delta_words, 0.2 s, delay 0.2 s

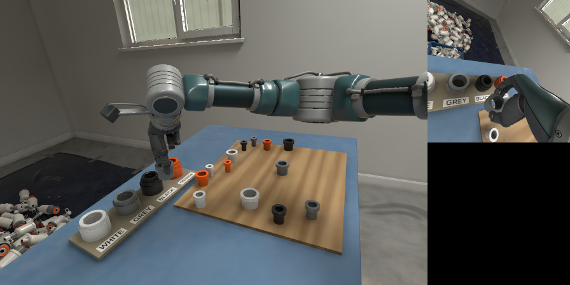R -148 278 534, 1 100 0, -38 1 93, 40, tips 15 18 124, 24 73 125, 6 73 125, -10 42 56, -22 42 51. Base. Camera 406, -3 40 92, 100 9 0

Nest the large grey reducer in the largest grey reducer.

R left 93 down 6 near 13 tipaway 0 close 15t501514497i499492498m500494498r500500500l500500500 B500500500
